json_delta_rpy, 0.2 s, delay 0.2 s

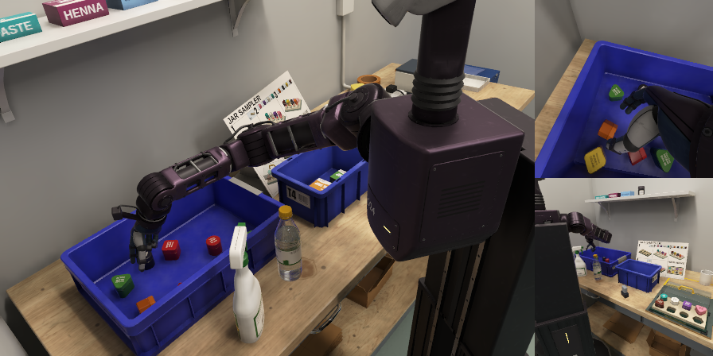R 583 -258 155, 24 47 -85, 31 -87 -39, 53, tips 13 6 104, 20 72 105, 5 72 106, -8 34 55, -18 33 50. Base. Camera 381 502 846, -12 -81 -57, -97 21 -9

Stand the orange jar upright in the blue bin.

{"arm": {"position": {"x": 0.3, "y": 0.4, "z": -29.8}, "rotation": {"roll": -0.2, "pitch": 0.1, "yaw": 0.0}}}
